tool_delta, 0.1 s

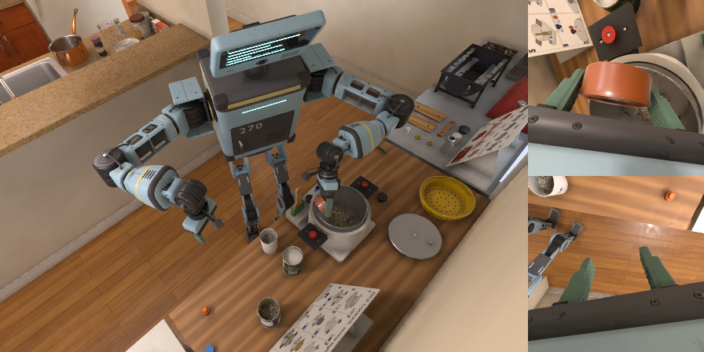R -248 898 486, 0 100 0, -42 0 -91, 62. L 156 985 614, -6 87 -49, -12 48 87, 81. Base. Camera 1209, -5 79 62, 100 7 0

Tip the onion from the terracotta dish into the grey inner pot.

R500500501 L500500500500500500494 B500500500
